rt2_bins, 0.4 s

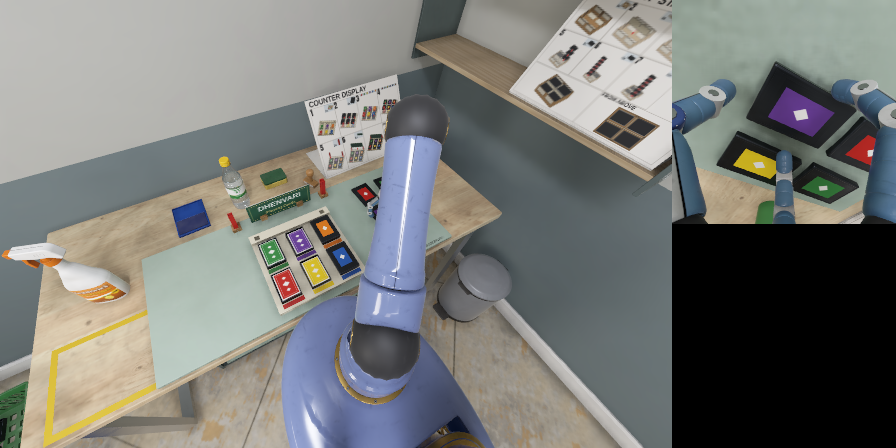R 433 -317 47, 1 1 -100, 100 4 1, 92, tips 0 -54 146, 47 27 146, -47 27 146. Base. Camera 5 116 780, 52 -28 -81, -47 -88 0

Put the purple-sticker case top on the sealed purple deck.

0 126 128 112 127 129 129 89 128 128 128 128 128 128 128 128 128 128 128 128
